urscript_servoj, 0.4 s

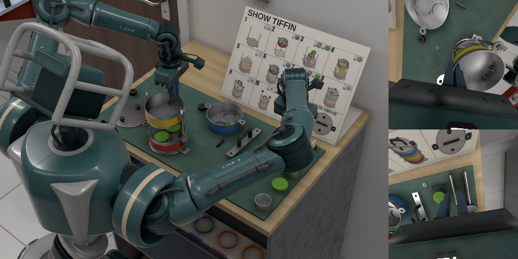R joints 114 37 -122 78 -72 72 34, 580 -260 88, 16 0 -99, 0 -100 0, 16. L joints 135 16 -129 96 -46 69 -26, 446 75 151, 0 1 -100, -99 -15 0, 3. Torso joints 361. Base. Camera -457 -809 1177, 55 49 -68, 63 -77 -6
servoj([1.9980, 0.6538, -2.1241, 1.3557, -1.2646, 1.2501, 0.5968]) # right
rq_move(219) # right
servoj([2.3607, 0.2841, -2.2508, 1.6684, -0.8081, 1.2130, -0.4485]) # left
rq_move(247) # left
set_torso([0.361])
set_base([0.000, 0.000, 0.0000])

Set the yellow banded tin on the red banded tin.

servoj([1.9983, 0.6531, -2.1238, 1.3545, -1.2639, 1.2513, 0.5962]) # right
servoj([2.3323, 0.2964, -2.2332, 1.6786, -0.8420, 1.2107, -0.4274]) # left
rq_move(254) # left
